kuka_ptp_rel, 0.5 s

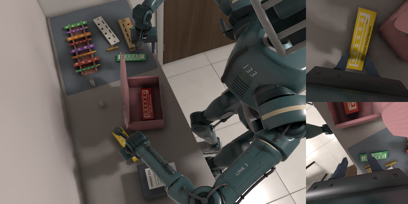R joints 99 63 -105 111 92 -83 -43, 421 -291 140, -1 0 -100, 100 0 -1, 57. L joints 81 39 -103 93 82 -59 -1, 504 143 33, 13 -20 -97, -83 -55 0, 46. Torso joints 414. Base. Camera 427 488 1023, -2 -50 -87, -100 8 -3

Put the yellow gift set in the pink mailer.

R: PTP_REL {A1 0.40, A2 0.04, A3 0.23, A4 0.12, A5 0.33, A6 -0.49, A7 0.06}
L: PTP_REL {A1 8.41, A2 5.61, A3 2.19, A4 3.69, A5 5.69, A6 -6.93, A7 2.74}
L: GRIP(43.9)
SET_torso({t1 -3.5})
